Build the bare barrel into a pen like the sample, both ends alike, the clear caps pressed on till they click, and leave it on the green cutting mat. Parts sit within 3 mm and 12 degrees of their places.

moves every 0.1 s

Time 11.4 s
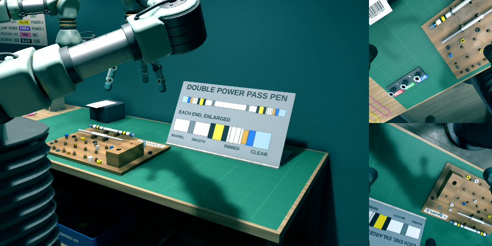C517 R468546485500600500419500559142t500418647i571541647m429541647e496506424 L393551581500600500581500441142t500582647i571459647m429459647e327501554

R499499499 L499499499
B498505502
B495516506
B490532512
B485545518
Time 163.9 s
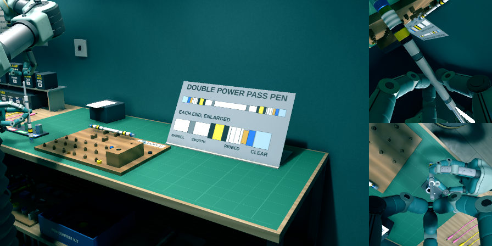C517 R357553556500600500407500537008t500488632i511506632m490506632e402505503 L356585555600499502498501600005t500516647i505494643m494494643e236551550

R500499498500501501500
hold
hold
R499505499e499509504
R499511500
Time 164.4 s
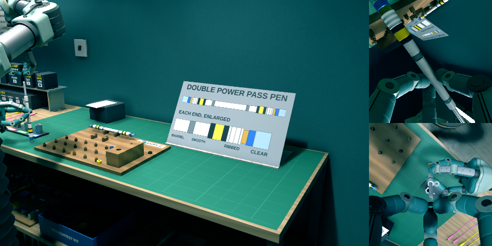C517 R357554556499600500407499537008t500488632i511506632m490506632e403506503 L356585555600499502498501600005t500516647i505494643m494494643e236551550

R499514500
R500511499
R501507498
R501506498
R501510498
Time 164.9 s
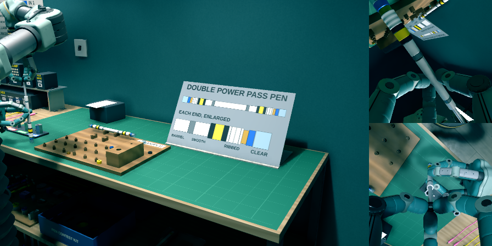C517 R357558557499600500407499537008t500488632i511506632m490506632e404510504 L356585555600499502498501600005t500516647i505494643m494494643e236551550

R500516499
R500522499
R500526498
R500526498
R500522498
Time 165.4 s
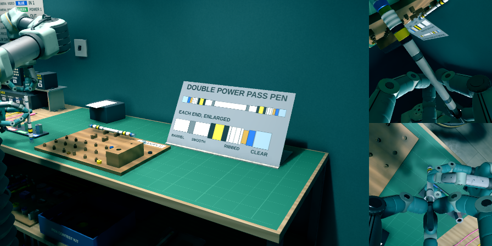C517 R357568557499600500407499537008t500488632i511506632m490506632e405516505 L356585555600499502498501600005t500516647i505494643m494494643e236551550

R500513498
hold
hold
hold
Ri498498499m502498499
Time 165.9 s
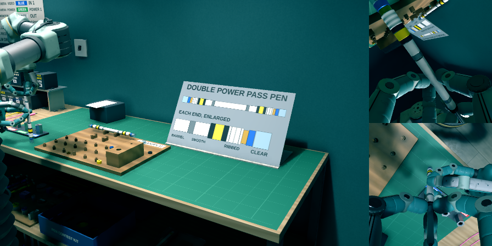C517 R357570556499600500407499537008t500488632i511506632m489506632e406519506 L356585555600499502498501600005t500516647i505494643m494494643e236551550

R501498499t500501500i499499500m501499500
R501497499t500499500i501500500m499500500
R501494499t500498500i502501500m498501500
R500486498t500496500i503502500m497502500
R500476498501499500500t500495500i504503500m495503500
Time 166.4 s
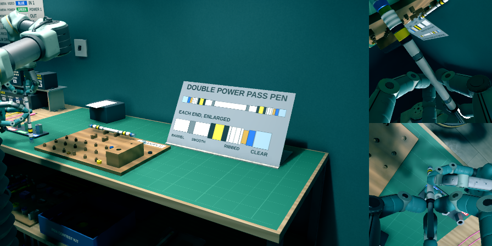C517 R357568557499600500407499537013t500485632i513507632m487507632e406518506 L356585555600499502498501600005t500516647i505494643m494494643e236551550

R502461498501493500500t500496500i504503500
R506451495500487499500t500497500
R519456485500481499500
R534471474500477500500
R546490465500475500500
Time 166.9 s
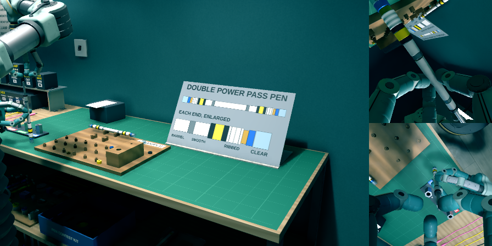C517 R363553552500600501401500516021t500481632i516509632m484509632e409506501 L356585555600499502498501600005t500516647i505494643m494494643e236551550

R552504461500474500500
R551515461500475500500
R548522463499475500500e553517473
R545527464499475500500
R545530465499474499500
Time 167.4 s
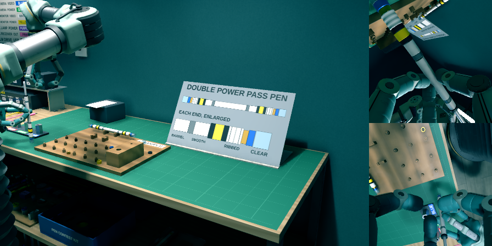C517 R384560537499600501402500480021t500481632i516509632m484509632e433509490 L356585555600499502498500600005t500516647i505494643m494494643e236551550

R545531465500474499500
R546532465500475500500
R546532465500475500500
R546532465499475500500
R545531466500475499500
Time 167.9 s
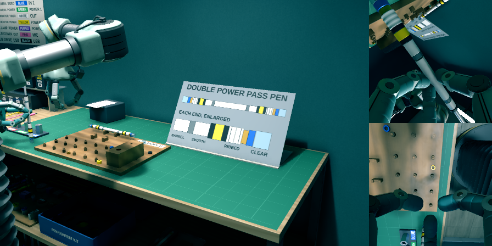C517 R403574523499600501416500446021t500481632i516509632m484509632e451517474 L356585555600499502498500600005t500516647i505494643m494494643e236551550

R545531466500475500500
R545531466500475500500
R545532465500475500500
R544533466500474499500
R542535467500475499500
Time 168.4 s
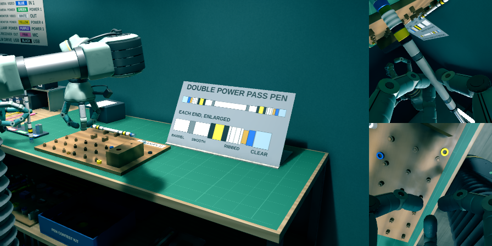C517 R421588510500600501441501419021t500481632i516509632m484509632e463524455 L356585555600499502498500600005t500516647i505494643m494494643e236551550

R538539471500476499500
R532543474500479500500
R523540482500485500500
R513533489
R505520496
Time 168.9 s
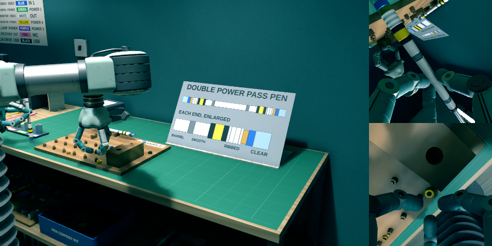C517 R432604501499600501461500408021t500481632i516509632m484509632e469532442 L356585555600499502498500600005t500516647i505494643m494494643e236551550

R501510498
hold
hold
hold
R500504501
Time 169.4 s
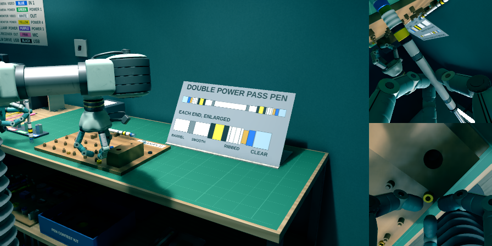C517 R432605501499600501461500408021t500481632i516509632m484509632e469534442 L356585555600499502498500600005t500516647i505494643m494494643e236551550

R501509502
R501513502
R500514501
R500513500
R499511500
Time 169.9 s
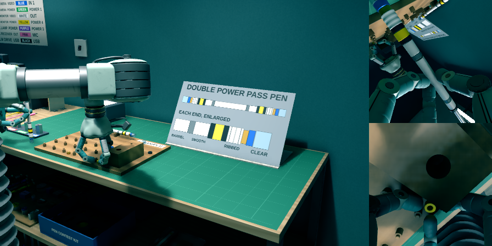C517 R433611502499600501461500408021t500481632i516509632m484509632e468537443 L356585555600499502498500600005t500516647i505494643m494494643e236551550

R500507500
hold
Ri500500501
hold
Rt500500501m499501501
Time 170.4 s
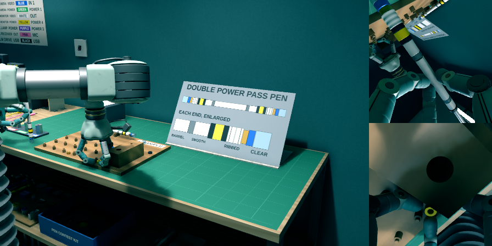C517 R433612502500600501461501408021t500481632i516510632m484509632e468538443 L356585555600499502498500600005t500516647i505494643m494494643e236551550

hold
Rt500505501i496498501m504498501
hold
hold
Rt500500499i499499500m501499500
